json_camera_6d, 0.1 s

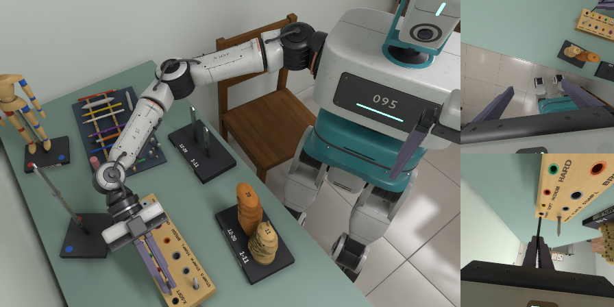R -133 278 736, 49 87 -1, 81 -44 38, 6. L 330 56 543, 0 60 80, -86 -41 31, 128. Base. Camera 884, 0 -60 -80
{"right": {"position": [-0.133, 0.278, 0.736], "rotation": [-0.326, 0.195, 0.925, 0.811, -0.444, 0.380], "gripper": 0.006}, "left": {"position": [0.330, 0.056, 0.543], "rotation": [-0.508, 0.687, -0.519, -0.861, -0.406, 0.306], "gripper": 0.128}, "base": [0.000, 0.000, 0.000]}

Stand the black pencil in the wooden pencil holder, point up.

{"right": {"position": [-0.131, 0.288, 0.738], "rotation": [-0.293, 0.204, 0.934, 0.817, -0.455, 0.355], "gripper": 0.000}, "left": {"position": [0.330, 0.056, 0.543], "rotation": [-0.508, 0.687, -0.519, -0.861, -0.406, 0.305], "gripper": 0.128}, "base": [0.000, 0.000, 0.000]}
